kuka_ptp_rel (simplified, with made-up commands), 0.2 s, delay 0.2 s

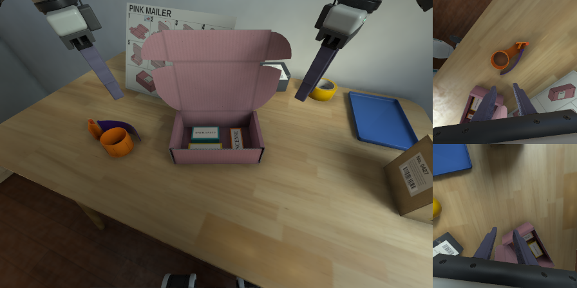R joints 108 40 -89 81 106 -100 -7, 518 -214 182, 1 12 -99, -77 63 7, 43. L joints 121 41 -112 77 118 -89 -24, 532 252 178, 2 -13 -99, 84 54 -5, 44. Torso joints 209. Base. Head 0 50. Camera 147 0 424, 64 0 -77, 0 -100 0

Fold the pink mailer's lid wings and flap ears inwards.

R: PTP_REL {A1 -0.63, A2 -3.73, A3 0.87, A4 -8.07, A5 -0.65, A6 -0.78, A7 -17.29}
L: PTP_REL {A1 -1.78, A2 -4.22, A3 1.66, A4 -6.84, A5 0.63, A6 -1.44, A7 -10.91}
